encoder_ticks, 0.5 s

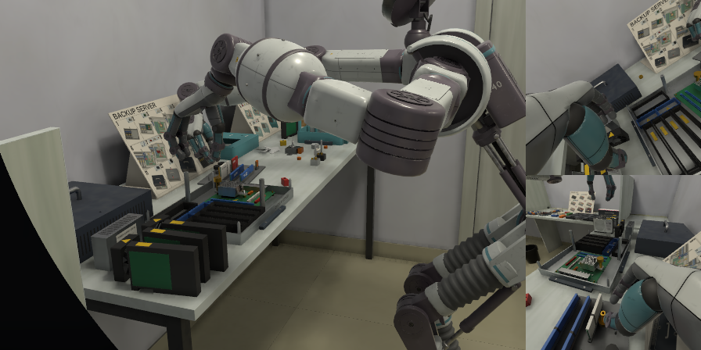R joints 125 15 -111 46 151 -86 -62, 822 -20 862, -49 -2 -87, -5 100 0, 8, tips 22 38 153, 24 78 154, 9 54 93. L joints 144 93 -96 127 77 -71 35, 591 459 1016, 1 0 -100, -100 1 -1, 63, tips 22 -17 153, 30 -99 154, 6 -100 154. Torso joints 337. Base. Camera -33 1528 1325, 38 -88 -29, -92 -39 -4
3467,2224,789,2572,3765,1074,1348,8,22,38,153,24,78,154,9,54,93,3684,3112,955,3487,2922,1241,2444,63,22,-17,153,30,-99,154,6,-100,154,337,0,0,2048

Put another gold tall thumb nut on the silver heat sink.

3439,2246,837,2606,3716,1089,1364,8,22,38,153,24,78,154,9,54,93,3684,3112,955,3487,2922,1241,2443,63,21,-17,153,31,-99,154,6,-100,154,337,0,0,2048
